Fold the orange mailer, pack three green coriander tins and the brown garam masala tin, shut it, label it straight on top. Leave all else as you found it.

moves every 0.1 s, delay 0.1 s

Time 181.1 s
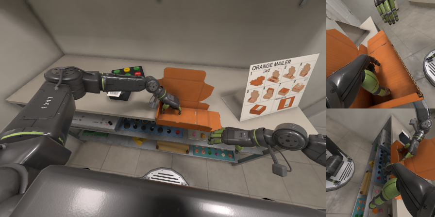C554 R563628288502600500408502539096t515488623i521606624m504607625r488607621l472604602e629557225 L507634341500600500400500506054t515501625i515406626m506457574r490459566l479461560e417562319 E508554

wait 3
R498499499 L498499499
R497499499
L498499500
hold
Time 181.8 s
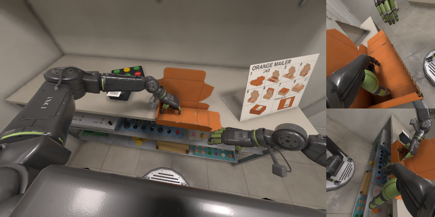C554 R563628288502600500408502539096t515488623i521606624m504607625r488607621l472604602e629557225 L507634341500600500400500506054t515501625i515406626m506457574r490459566l479461560e417562319 E508554

hold
hold
L499500499
L499503499
L499506499
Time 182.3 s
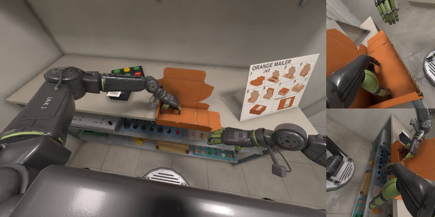C554 R563628288502600500408502539096t515488623i521606624m504607625r488607621l472604602e629557225 L507634341500600500400500506054t515501625i515406626m506457574r490459566l479461560e417562319 E508554

L499506499
L498508499t501501500
L498510499t501496501i500505501m500500499r500500499l500500499
L498513499t501492501i500507501m500500497r500500497l500500497
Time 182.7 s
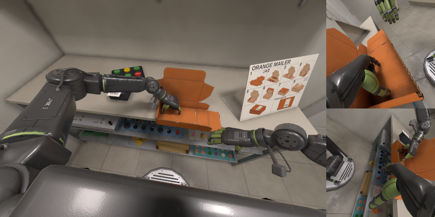C554 R563628288502600500408502539096t515488623i521606624m504607625r488607621l472604602e629557225 L507635342501600500400501506055t515502625i515407626m506457574r490459566l479461560e417563320 E508554

L497514499
L496515499t500489501i500508500m500500497r500500497
Lt500488501i500509500m500500497r500500497l501500498
Lm500500497l501499498
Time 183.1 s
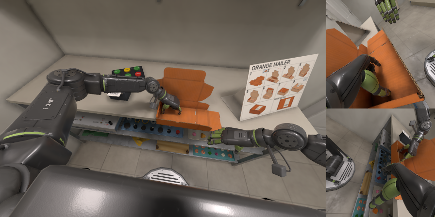C553 R563628288502600500408502539096t515488623i521606624m504607625r488607621l472604602e629557226 L508635342501600501400501506056t515503624i516408626m506456571r490459563l479461557e418564320 E508554

L496515499t501489501i500507501m500500497r500500497l501499498
Lt500491501i499504501m500500497r499500497l500500498
Lt500492501i499503501m500500497l500500498
Lt500494500i499501500m500499499r499499499
Rm500499500 Li500501500m500500501r500499501l500500501
R499500502i499500500m500487501r500494501l500499500 Lm500500503
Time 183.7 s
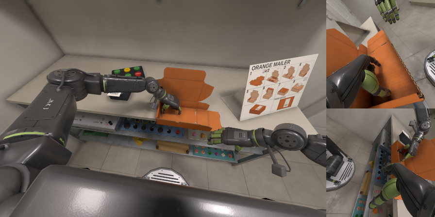C553 R563628288502600500408502539096t515488623i521606624m504607625r488607621l472604602e630557226 L508635342502600501400502506056t515503624i515408626m506456566r490459559l479460553e418564320 E508554

Ri497500500m501456489r500465498l502482506 Lr500500502
Ri495500500m502441464r501438473l505452500
Rm502454455r502444452l507437475
Ri497500500m502479464r501469449l505454453
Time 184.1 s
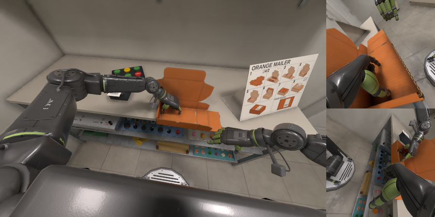C553 R563629288503600500408502539077t515488623i517605624m505554604r489557609l475571608e630557226 L508635342501600500400501506056t515503624i516407626m506456569r490459561l479460555e418564320 E508554

Rm501495484r501492472l502482458
Rm500498493r501499492l501499480
Rm500499495r501500498l500501495
R500499506m500500496r500500498l500500498 Lt500495501i499501500m500500501r500500501l500500501
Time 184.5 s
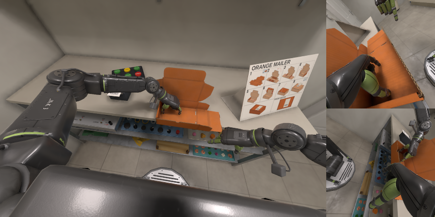C553 R563629288502600500408502539072t515488623i515605624m506543577r490540570l479539562e630557226 L508635342501600500400501506056t515503624i516407626m506456569r490459561l479460555e418564320 E508554

R501499515499501500500l500500498 L497516499m500500502
R502499523500502501500r500500498 Lt500496501i499500500r500500502l500500502
R502499526500502501500r500500498 Lm500500502
R502498526500503501500 Lt500496501
